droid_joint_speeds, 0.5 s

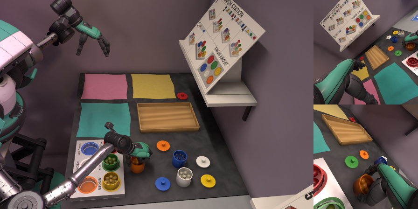R joints 83 49 -72 101 -119 61 -151, 602 -131 825, 0 0 -100, 91 42 0, 53, tips 15 12 124, 24 79 125, 7 81 125, -10 41 59, -21 40 53. L joints 113 57 -46 122 87 -115 59, 417 202 1138, 0 1 -100, -100 -1 0, 96, tips 15 12 123, 21 -106 124, 4 -106 125, -13 -107 122, -28 -104 102. Torso joints 159. Base. Camera 522 -800 1694, 15 76 -64, 99 -12 10

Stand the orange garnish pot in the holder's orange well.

[0.14, 0.06, 0.10, 0.10, 0.16, 0.18, -0.02, 0.60, 0.000, 0.000, 0.000, 0.000, 0.000, 0.000, 0.000, 0.000, 0.000, -0.001, 0.004, -0.005, -0.001, 0.003, -0.005, 0.00, 0.00, 0.00, 0.00, 0.00, 0.00, 0.00, 0.00, 0.000, 0.000, 0.000, 0.000, 0.000, 0.000, 0.000, 0.000, 0.000, 0.000, 0.000, 0.000, 0.000, 0.000, 0.000, 0.000, 0.000, 0.000, 0.000]
